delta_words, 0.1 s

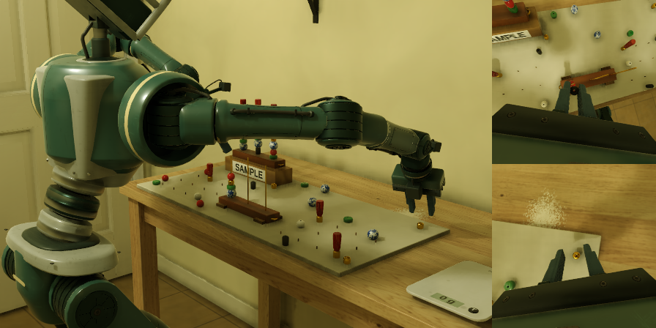R 419 527 1515, 25 87 43, 87 -1 -50, 36. L -56 415 1690, 48 87 12, 23 1 -97, 15. Base. Camera 590, 0 26 96, 100 1 0

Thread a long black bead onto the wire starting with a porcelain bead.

R left 1 tipaway 0 L right 0 tipaway 0 close 4 B500500500
